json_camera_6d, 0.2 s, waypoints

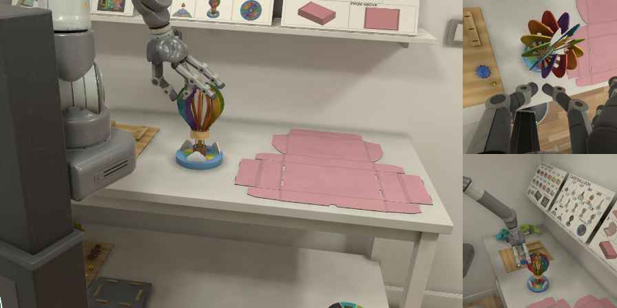R -154 -173 1412, 18 82 55, 92 5 -38, 7, tips 0 -16 175, 30 124 156, 0 14 178, -30 125 157. Base. Camera 666, 5 -91 -41
{"arm": {"position": [-0.154, -0.173, 1.412], "rotation": [0.344, -0.573, 0.744, 0.921, 0.054, -0.385], "gripper": 0.007, "thumb": [0.000, -0.016, 0.175], "index": [0.030, 0.124, 0.156], "middle": [0.000, 0.014, 0.178], "ring": [-0.030, 0.125, 0.157]}, "base": [0.000, 0.000, 0.000]}

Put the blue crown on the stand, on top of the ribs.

{"arm": {"position": [-0.159, -0.184, 1.412], "rotation": [0.088, -0.620, 0.780, 0.987, -0.049, -0.150], "gripper": 0.007, "thumb": [0.000, -0.016, 0.175], "index": [0.030, 0.124, 0.157], "middle": [0.000, 0.014, 0.177], "ring": [-0.030, 0.126, 0.156]}, "base": [0.000, 0.000, 0.000]}
